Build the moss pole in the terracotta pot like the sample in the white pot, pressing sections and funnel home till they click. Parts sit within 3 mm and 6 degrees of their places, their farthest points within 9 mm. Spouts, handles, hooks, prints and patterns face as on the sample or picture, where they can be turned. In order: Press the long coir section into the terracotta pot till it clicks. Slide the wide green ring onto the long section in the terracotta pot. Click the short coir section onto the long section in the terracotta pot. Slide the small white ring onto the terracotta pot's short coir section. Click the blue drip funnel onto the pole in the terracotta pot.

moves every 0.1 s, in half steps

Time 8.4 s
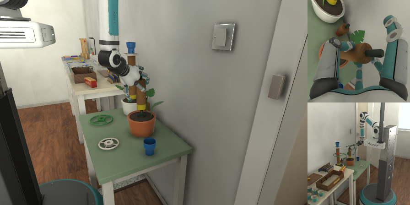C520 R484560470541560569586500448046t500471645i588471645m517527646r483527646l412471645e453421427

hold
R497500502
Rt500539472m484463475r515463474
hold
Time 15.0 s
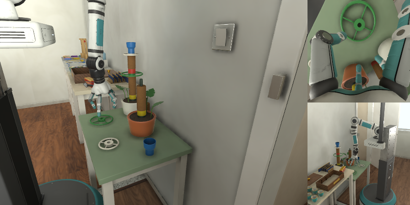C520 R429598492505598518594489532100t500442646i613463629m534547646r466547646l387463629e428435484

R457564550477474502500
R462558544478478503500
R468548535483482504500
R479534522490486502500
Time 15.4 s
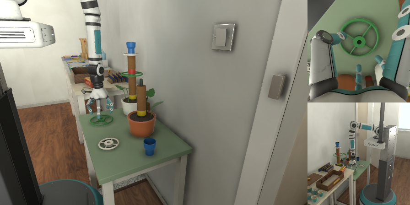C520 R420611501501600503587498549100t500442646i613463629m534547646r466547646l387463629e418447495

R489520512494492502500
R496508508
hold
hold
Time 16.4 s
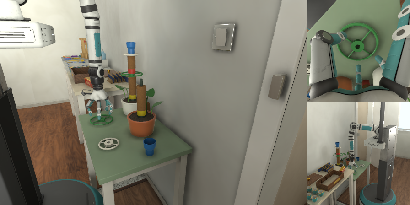C520 R419613503500600500585500552100t500442646i613463629m534547646r466547646l387463629e416449496

hold
hold
R500516500t500504500m498497500r502497500
R500530500497500500500t500507500m496494500r504494500
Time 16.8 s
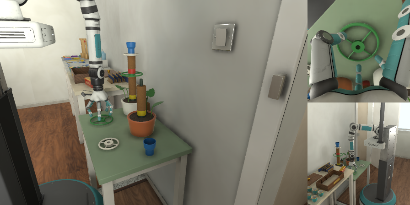C520 R419616502500600500585500552097t500444646i613463629m533546646r467545646l387463629e416451497

R500538500t500510500m494492500r506492500
R498540501t500511500m493491500r507491500
R498534501t500511500m493491500r507491500
R501524502t500511500m493490500r507490500
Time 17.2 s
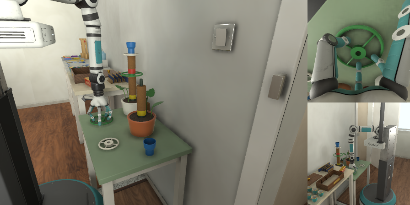C520 R419623502500600499585501552074t500456647i613463629m527537647r474537647l387463629e417459498

R501512502t500511500m493490500r507490500
Rt500511500m493490500r507490500
Rt500511500m493491500r507491500
Rt500511500m493491500r507490500
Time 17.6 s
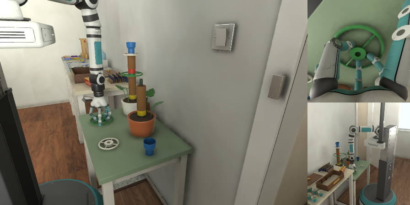C520 R419624503500600500585500552044t500471647i613463629m518524647r482524647l387463629e417460498

Rt500503499m498498499r502497499
Rt500507496i496501504m497495497r504494497l504501504
Rt500511493i494502505m495493495r507490494l506502505
Rt500512494i494502505l506502505
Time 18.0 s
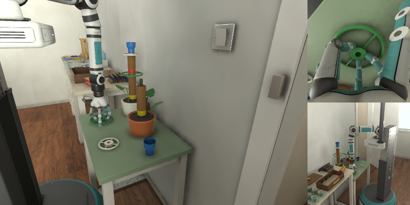C520 R419624502500600500585500552038t500474645i608465633m516521645r484523646l392465633e417460498

Rt500511495i494502505m495493497l506502505
Ri494502505l506502505
Ri494502505r506490495l506502505
R500496503i494502504l506502504
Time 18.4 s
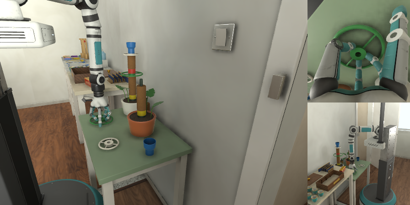C520 R419624502500600499585500552038t500474645i602467638m516521645r484523646l398467638e417460498

R500488500500498500500
R507472495500494500500i497501502l503501502
R515454490500490500500i495502503l505502503
R523434481500484500500
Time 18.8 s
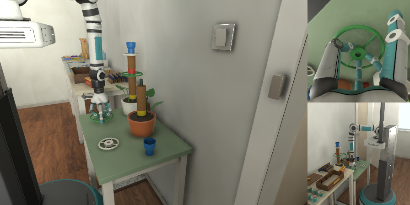C520 R421616501500600500582500557038t500474645i596469642m515521645r484523646l404469642e418454496

R529420472500476500500
R538414466500472500500i497501501m495494497l503501501
R539418465498472501500
R529440475498480501500i497501501l503501501
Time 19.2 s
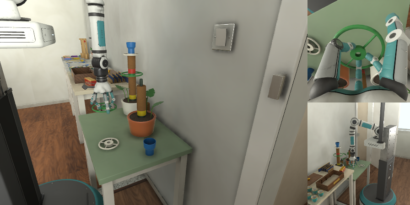C520 R429598493500600500569500573038t500474645i592470644m515521645r484523646l408470644e424435487

R517464486500488500500i496501502l504501502
R513476491500492500500
R511476492500494500500
R513476494500492500500
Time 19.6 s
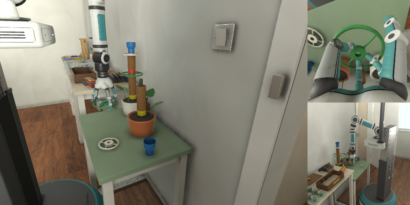C520 R432592490500600500564500577038t500474645i589471645m515521645r484523646l411471645e426429483

R513476494498492501500
R513476491497492500500
R523456484499486498500
R537430472500476500500
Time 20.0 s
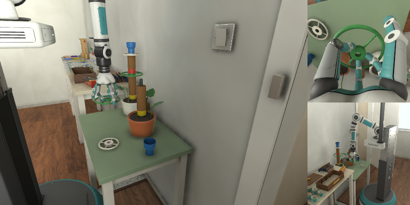C520 R437583487501600500555500583038t500474645i589471645m515521645r484523646l411471645e426422478

R546414468500472500500r506489495
R547410470498470501500
R548410474498468501500
R550410477500468500500
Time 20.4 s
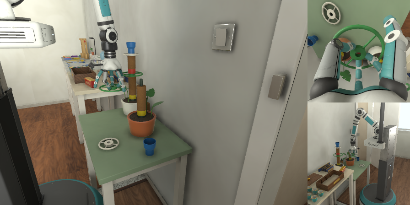C520 R447563480500600500535500594038t500474645i589471645m515521645r483523646l411471645e425405462

R555412481499468498500
R562418484497468500500
R572430484497466500500
R582446484500466500500
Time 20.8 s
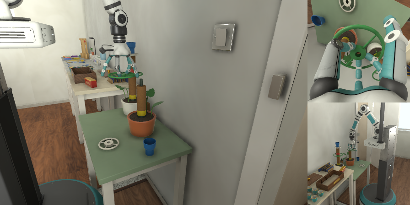C520 R462546475500600500510500600038t500474645i589471645m515521645r483523646l411471645e421395449

R586468484500466500500
R587488485499468498500
R577506488499472498500
R562516491500478500500
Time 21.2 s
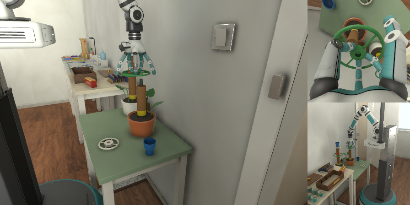C520 R480544472500600500486500599038t500474645i589471645m515521645r483523646l411471645e427397445

R540518494500486500500
R522516497499494498500
R509510499499498498500
R501504502
